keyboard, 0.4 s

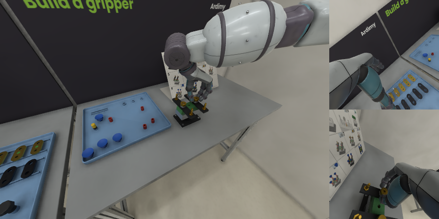R 154 312 440, 4 100 1, 96 -4 26, 21, tips 19 36 153, 35 77 154, 8 78 154. L -618 84 112, 0 100 0, 26 0 -97, 119, tips 21 14 152, 30 -130 154, 6 -130 154. Base. Head -15 42. Camera 441, 0 67 75, 100 0 0

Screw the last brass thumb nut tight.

R> d1 s2 q32 z7 thumb 0 -6 0 index 0 4 0 middle 0 5 0
